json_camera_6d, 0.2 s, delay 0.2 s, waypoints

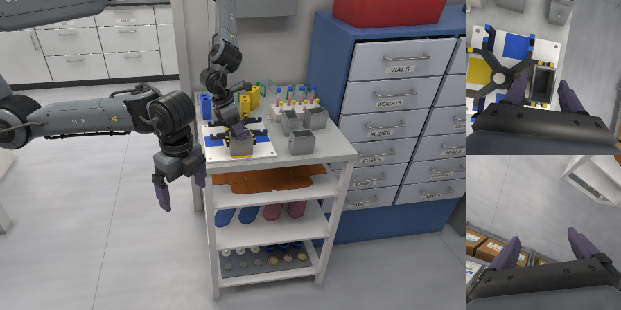R -114 87 736, 1 81 59, 67 -44 60, 94. L 27 -82 1094, 42 69 59, 15 59 -80, 62. Base. Camera 679, -1 -81 -59
{"right": {"position": [-0.114, 0.087, 0.736], "rotation": [-0.742, -0.390, 0.545, 0.670, -0.442, 0.596], "gripper": 0.094}, "left": {"position": [0.027, -0.082, 1.094], "rotation": [0.897, -0.420, -0.141, 0.149, 0.587, -0.796], "gripper": 0.062}, "base": [0.000, 0.000, 0.000]}

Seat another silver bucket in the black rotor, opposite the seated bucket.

{"right": {"position": [-0.114, 0.087, 0.736], "rotation": [-0.743, -0.390, 0.545, 0.670, -0.442, 0.596], "gripper": 0.094}, "left": {"position": [0.032, -0.096, 1.083], "rotation": [0.897, -0.415, -0.148, 0.141, 0.589, -0.796], "gripper": 0.065}, "base": [0.000, 0.000, -0.001]}
